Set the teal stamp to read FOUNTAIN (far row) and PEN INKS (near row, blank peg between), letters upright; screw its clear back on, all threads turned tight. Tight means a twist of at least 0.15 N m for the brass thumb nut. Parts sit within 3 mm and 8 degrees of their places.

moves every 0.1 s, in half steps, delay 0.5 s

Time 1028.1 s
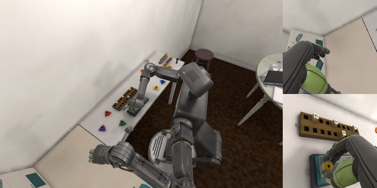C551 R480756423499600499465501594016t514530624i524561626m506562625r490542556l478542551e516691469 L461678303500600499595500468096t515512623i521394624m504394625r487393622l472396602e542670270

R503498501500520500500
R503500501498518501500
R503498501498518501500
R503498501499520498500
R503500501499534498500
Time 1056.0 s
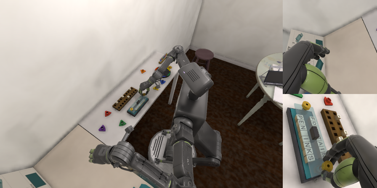C551 R507754461499600500402499478016t515530624i524561626m507562625r490542556l478542551e577688524 L462677303500600499595500468096t515512623i521394624m504394625r487393622l472396602e542670270

hold
hold
hold
hold
hold
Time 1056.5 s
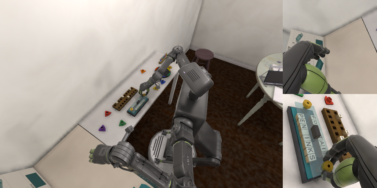C551 R507755460499600500402499478016t515530624i524561626m506561625r490543556l478542551e577689525 L462677303500600499595500468096t515512623i521394624m504394625r487393622l472396602e542670270

R501500502500516500500
R501500502499544498500
R501500502499568498500t503515496i498491497m500494498
R500500500500584500500
R502500499500592500500t503514496m500495498
R502500499498594501500
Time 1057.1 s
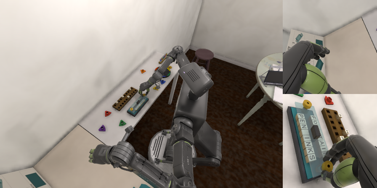C551 R507755460499600500402499478016t515530624i524561626m506561625r490543556l478542551e577688525 L462677303500600499595500468096t515512623i521394624m504394625r487393622l472396602e542670270

R502500499499596498500
R502500499499596498500
R502500499499594498500
R502500499499594498500
R503502501499594498500
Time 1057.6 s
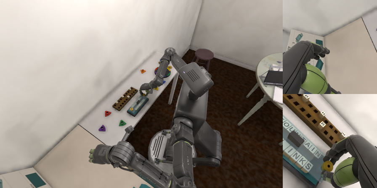C551 R507755461499600500412499547016t515530624i524561626m506562625r490543556l478542551e560690519 L462677303500600499595500468096t515512623i521394624m504394625r487393622l472396602e542670270

R503502501499594498500
R502500499499594498500
R502500499500594500500
R503500501500594500500
R503500501497596499500
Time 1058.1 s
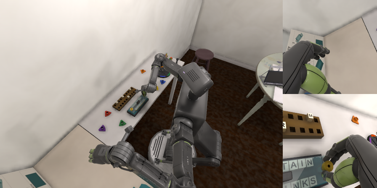C551 R506755461499600500480499598016t514530624i524561626m506562625r490543556l478542551e539695506 L462677303500600499595500468096t515512623i521394624m504394625r487393622l472396602e542670270

R503500501497594499500
R503500501498594501500
R503500501500594500500
R502500503500594500500
R502500503498594501500
